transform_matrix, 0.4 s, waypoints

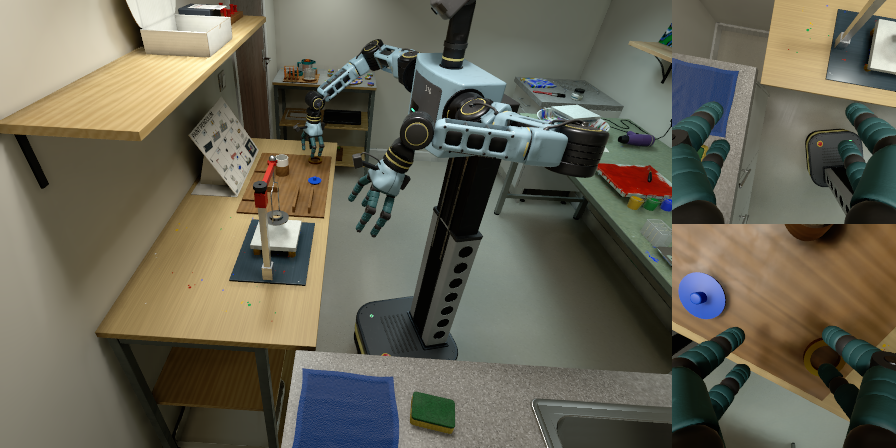R 387 -471 105, 6 1 -100, 33 -94 1, 62, tips 18 -39 131, 19 39 131, -19 39 131, -19 -39 131. L 402 388 375, 42 -3 -91, -9 -100 0, 99, tips 19 58 131, 19 -57 131, -19 -58 131, -19 58 131. Base. Camera 628 1074 886, -18 -77 -60, -98 20 4
right matrix: 0.941 0.332 0.063 0.387 0.332 -0.943 0.013 -0.471 0.063 0.009 -0.998 0.105; gripper: 0.062; thumb: 0.018 -0.039 0.131; index: 0.019 0.039 0.131; middle: -0.019 0.039 0.131; ring: -0.019 -0.039 0.131
left matrix: 0.902 -0.089 0.422 0.402 -0.082 -0.996 -0.034 0.388 0.424 -0.004 -0.906 0.375; gripper: 0.099; thumb: 0.019 0.058 0.131; index: 0.019 -0.057 0.131; middle: -0.019 -0.058 0.131; ring: -0.019 0.058 0.131
base: 0.000 0.000 0.000

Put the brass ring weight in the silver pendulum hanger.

right matrix: 0.907 0.422 0.007 0.359 0.422 -0.907 0.003 -0.549 0.007 0.000 -1.000 0.063; gripper: 0.063; thumb: 0.018 -0.040 0.131
left matrix: 0.902 -0.089 0.422 0.402 -0.082 -0.996 -0.034 0.388 0.423 -0.004 -0.906 0.375; gripper: 0.100; index: 0.019 -0.058 0.131
